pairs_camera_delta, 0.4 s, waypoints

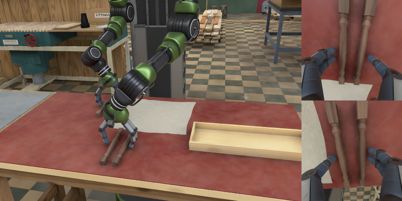R -192 12 1315, 1 91 42, -98 -7 18, 79, tips 0 -49 145, 12 48 147, -12 48 147. L -114 148 998, 4 91 41, -98 -5 21, 79, tips 0 48 145, 12 -47 146, -12 -47 146. Base. Camera 559, -5 -91 -41

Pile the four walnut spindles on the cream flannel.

R: position x=+0 y=+3 z=+4 rotation rx=-0.6 ry=+0.1 rz=+0.0 grip=-37 thumb thumb_x=+0 thumb_y=+20 thumb_z=+0 index index_x=+0 index_y=-20 index_z=+0 middle middle_x=+0 middle_y=-20 middle_z=+0 | L: position x=+0 y=+5 z=+0 rotation rx=+0.0 ry=+0.6 rz=-0.1 grip=-38 thumb thumb_x=+0 thumb_y=-21 thumb_z=+0 index index_x=+0 index_y=+21 index_z=+0 middle middle_x=+0 middle_y=+21 middle_z=+0 | base forward=+1 left=+0 turn_left=+0.0
